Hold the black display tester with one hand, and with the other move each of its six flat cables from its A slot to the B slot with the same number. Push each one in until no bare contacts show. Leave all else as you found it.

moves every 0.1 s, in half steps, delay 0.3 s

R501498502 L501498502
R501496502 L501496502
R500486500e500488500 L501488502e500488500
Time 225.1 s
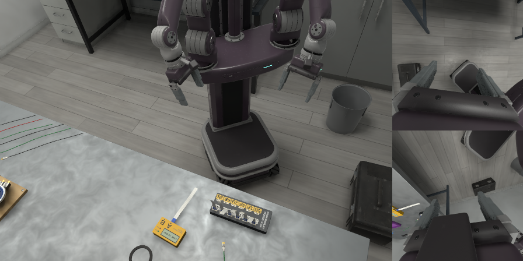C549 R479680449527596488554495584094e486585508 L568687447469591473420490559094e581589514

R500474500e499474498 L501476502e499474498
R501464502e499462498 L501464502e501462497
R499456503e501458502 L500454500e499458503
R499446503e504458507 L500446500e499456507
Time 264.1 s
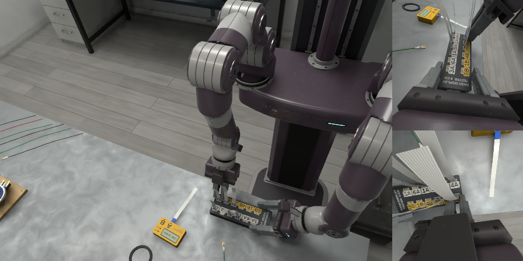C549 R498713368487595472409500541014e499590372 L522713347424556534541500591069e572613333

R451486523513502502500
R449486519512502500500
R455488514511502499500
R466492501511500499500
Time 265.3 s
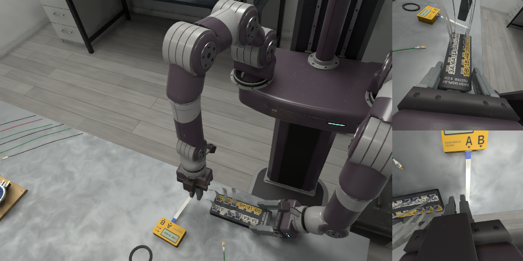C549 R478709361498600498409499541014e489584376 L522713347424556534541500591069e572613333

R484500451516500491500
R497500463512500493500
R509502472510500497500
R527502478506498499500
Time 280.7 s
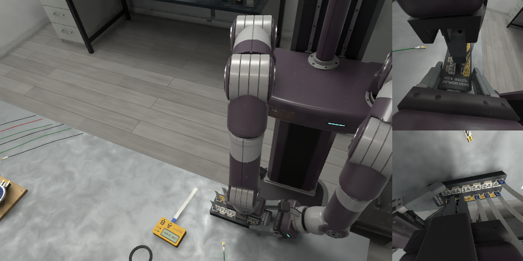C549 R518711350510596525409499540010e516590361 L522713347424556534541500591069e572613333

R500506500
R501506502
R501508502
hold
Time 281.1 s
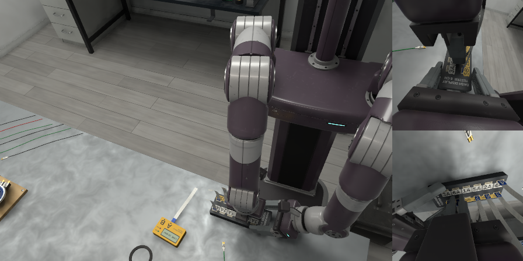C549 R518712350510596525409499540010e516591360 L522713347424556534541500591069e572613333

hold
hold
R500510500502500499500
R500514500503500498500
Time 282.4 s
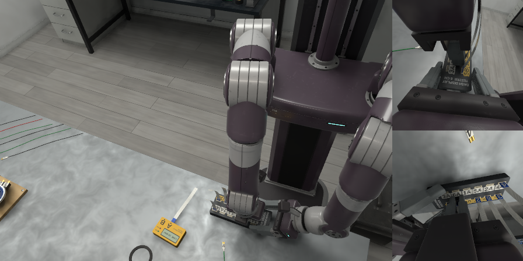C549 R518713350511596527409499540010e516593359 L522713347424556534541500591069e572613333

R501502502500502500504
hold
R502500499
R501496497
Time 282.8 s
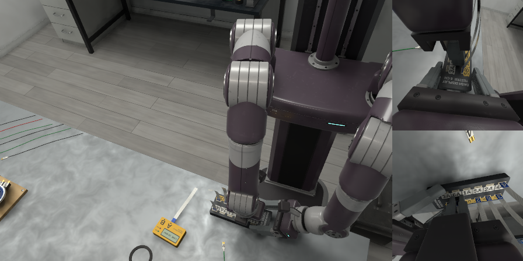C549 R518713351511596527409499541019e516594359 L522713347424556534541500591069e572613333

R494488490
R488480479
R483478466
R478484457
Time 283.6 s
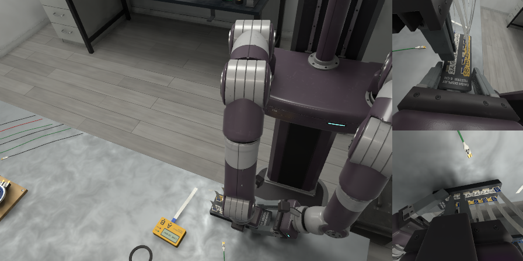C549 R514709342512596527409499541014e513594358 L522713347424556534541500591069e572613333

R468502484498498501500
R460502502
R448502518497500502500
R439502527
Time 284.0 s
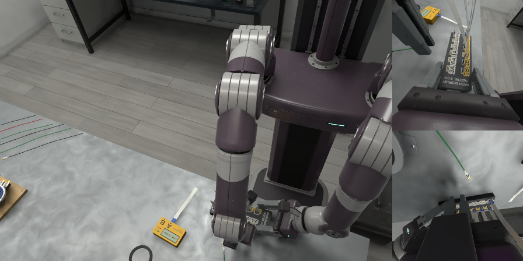C549 R507709332512595527409499541014e510599357 L522713347424556534541500591069e572613334

R436500529498500501500
R442500528498500501500
R459504530
R476506531
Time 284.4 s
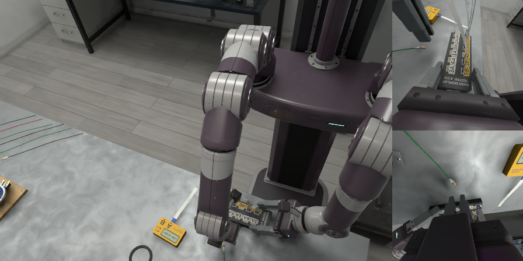C549 R496710336511596526409500541014e502598360 L522713347424556534541500591069e572613333

R495508537
R511508540
R515508535
R513506527
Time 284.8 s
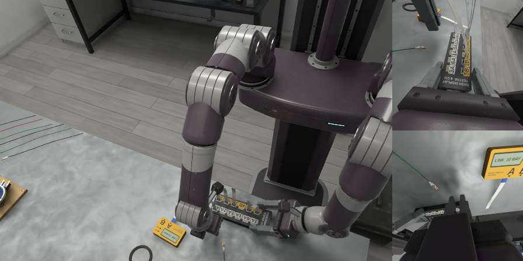C549 R488711343511596525409500541014e498597363 L522713347424556534541500591069e572613333

R507504517500500500500
hold
hold
hold
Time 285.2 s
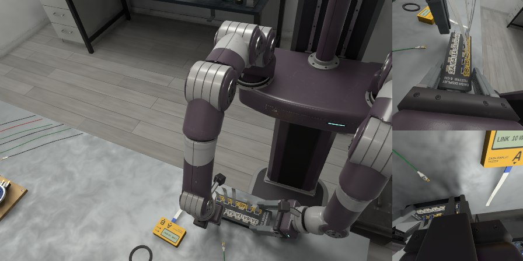C549 R491713350511596525409500541014e498595364 L522713347424556534541500591069e572613333

hold
R503500505
R504502511
R505500513
R504500511
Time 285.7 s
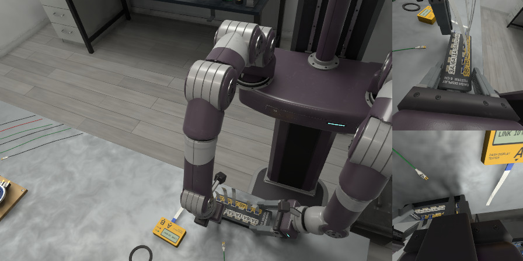C549 R491713350511596525409500541014e498595364 L522713347424556534541500591069e572613333

R503500510
hold
R501498502
R500498500500500500486
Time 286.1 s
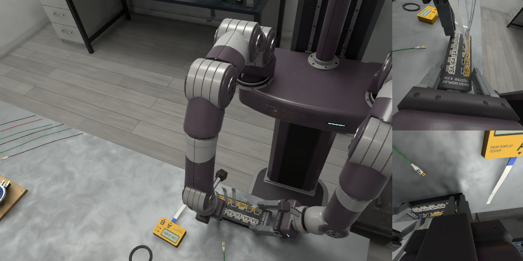C549 R492713353511596525409500541014e498594364 L522713347424556534541500591069e572613333

hold
hold
R500500500
hold
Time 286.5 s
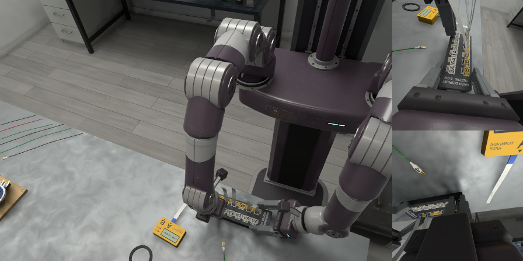C549 R492713353511596525409500541010e498594364 L522713347424556534541500591069e572613333

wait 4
R500502500
hold
hold
R500496500500500500500
R500492500
R502484499
R502478499
R500484500
hold
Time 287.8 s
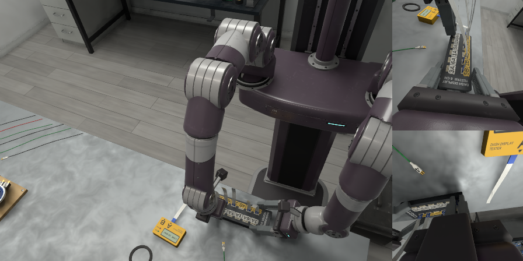C549 R492712353511596525409500541010e498593365 L522713347424556534541500591069e572613334

hold
hold
hold
R498500488
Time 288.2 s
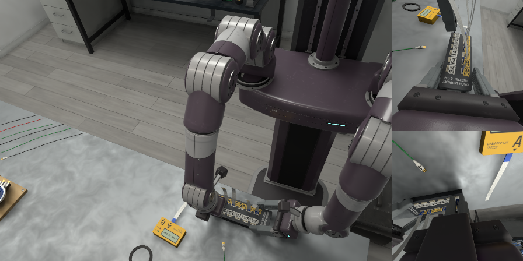C549 R492710352511596525409500541010e498592365 L522713347424556534540500591069e572613333

R497500474
R509502470
R524502473
R543500474
R554500474
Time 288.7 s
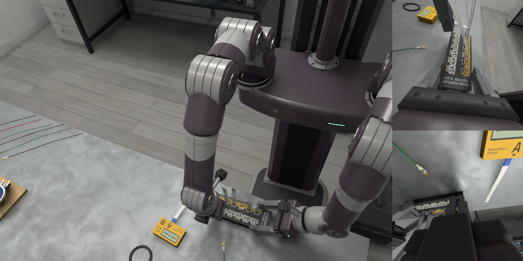C549 R492710349511596525409499541010e499594363 L522713347424556534540500591069e572613333

R553500480
R548500487
R539500504
R531500522
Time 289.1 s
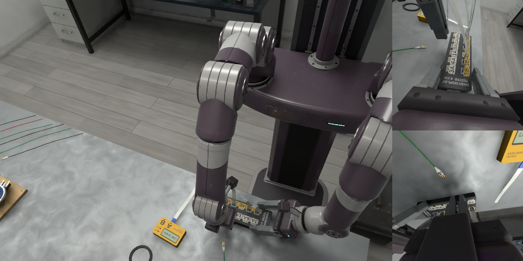C549 R502710343510596525409499541010e507595360 L522713347424556534540500591069e572613334

R524498539
R522498547
R518498540
R512500530
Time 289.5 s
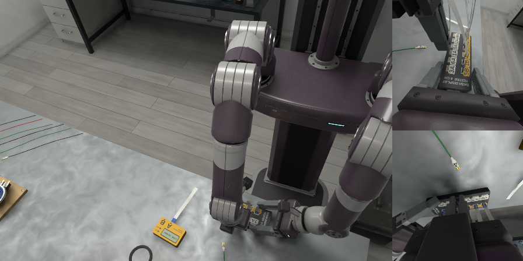C549 R509710345510596525409499541010e511592361 L522713347424556534540500591069e572613334

R507500517
hold
hold
hold
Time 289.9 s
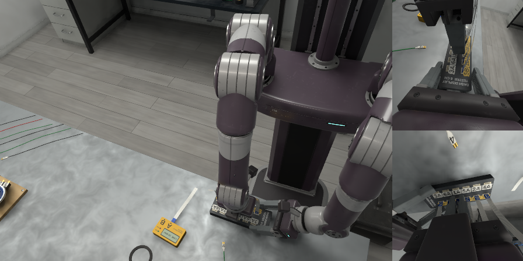C549 R512710353511596525409499541010e512590362 L522713347424556534540500591069e572613333

hold
hold
hold
hold
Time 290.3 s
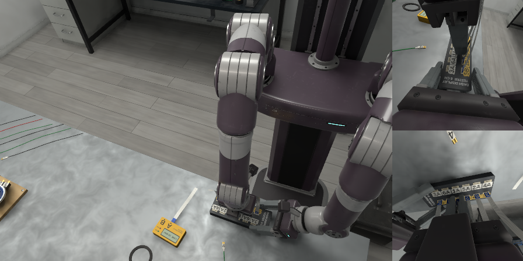C549 R512710353511596525409499541010e512590362 L522713347424556534540500591069e572613333

R500502500
R500506500
R500506500
R500504500
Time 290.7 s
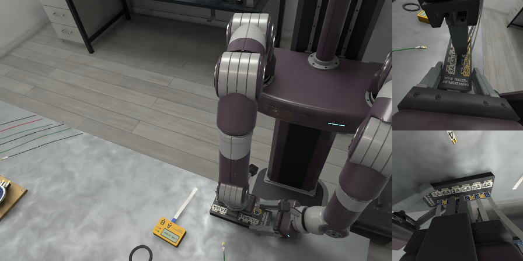C549 R512710353511596525409499541010e512590362 L522713347424556534540500591069e572613333

R500508500
R498510501
hold
R500506500
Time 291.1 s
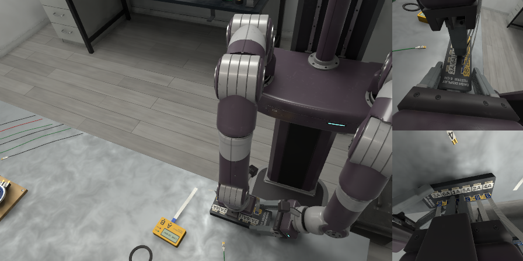C549 R512712353511596526409499541010e512591362 L522713347424556534540500591069e572613333

hold
hold
R500510500500498500500
R500514500
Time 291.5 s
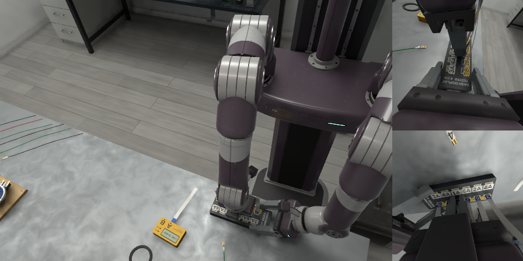C549 R512712353511596526409499541010e512592361 L522713347424556534540500591069e572613333

R500512500500500500500
hold
R500506500
R500504500
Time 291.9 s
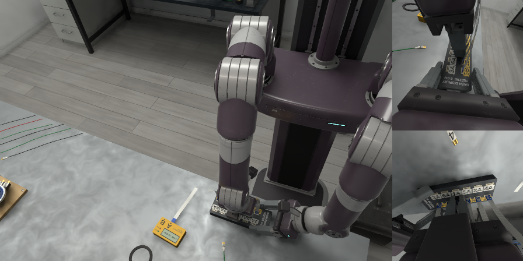C549 R512713353511596527408499540010e512593361 L522713347424556534540500591069e572613333

R500502500
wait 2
R500502500500500500510
R500502500500500500504
hold
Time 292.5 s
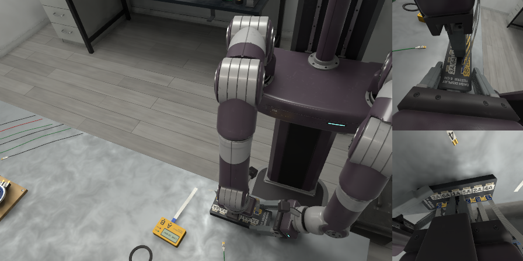C549 R512713353511596526408499540010e512593361 L522713347424556534540500591069e572613333

hold
R499500498
R493494488
R487486473498500501500
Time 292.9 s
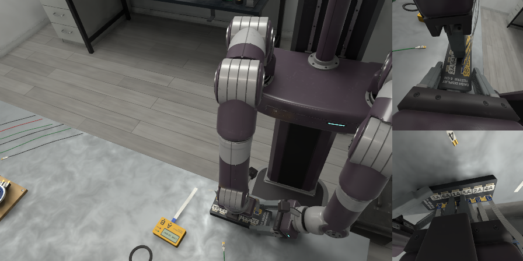C549 R512713353511596527408499540014e512593361 L522713347424556534540500591069e572613334

R478474457494500501500 L503508505
R473466447492500502500 L503500505498500497524
R472462449491500505500 L503498505
R477458458491500505500
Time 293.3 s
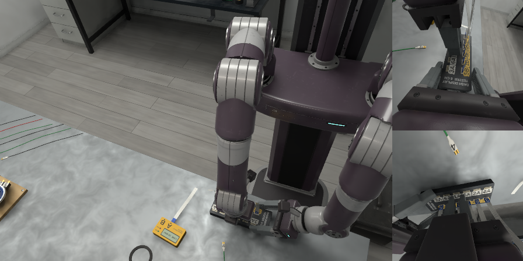C549 R508709346510597524409500540014e511592361 L522713347424556533540500591075e572613334

R484450475493500504500
R490440490493500504500 L504498503
R494426501493500504500 L510488497499500498500
R495414507495500503536 L521476493498500497500
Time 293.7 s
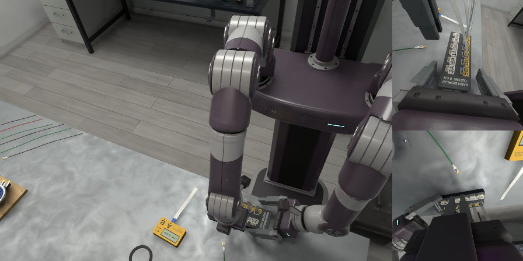C549 R504701338508598519409499540014e510586363 L522713347425557533540500591093e572612334

R494406510494500501500 L536460487497500495500
R497404511494500501500 L546450484499502494500
R497410511495500503500 L547448481499502494500
R498424508497500502500 L542452481
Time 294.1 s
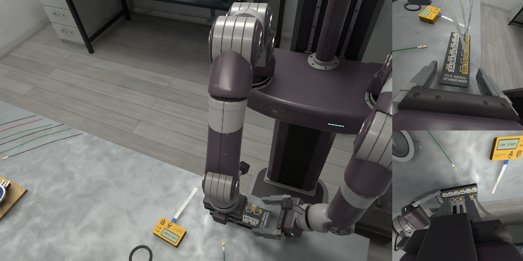C549 R502683339506599513409500540050e511572372 L527708345426559532540500592093e575606333

R498446505498500501500 L532464487498500497500
R498464505498500501500 L521476493
R497482504 L510488497
hold
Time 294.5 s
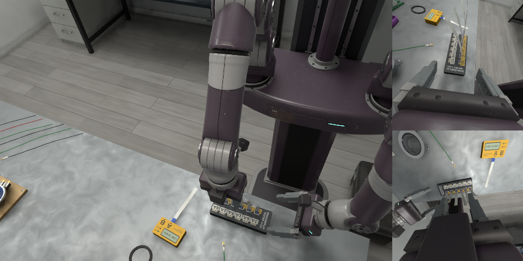C549 R501666340504599509409500540050e514561382 L536698341429563531540500592093e583595332

hold
hold
hold
hold
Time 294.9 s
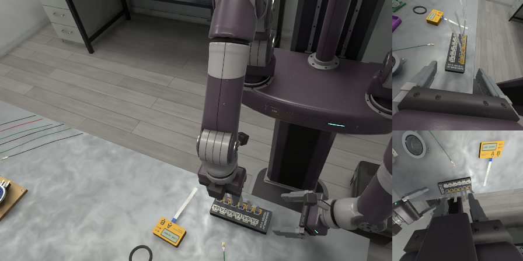C549 R501665340504600509409500540050e514560383 L537697341429563532541500591093e584593332

R502498503
hold
hold
R501498502
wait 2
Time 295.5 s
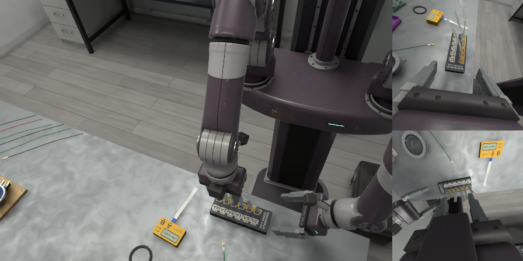C549 R501665340504599509409500540050e514560383 L537697341429563532541500591093e584593332

hold
hold
hold
hold
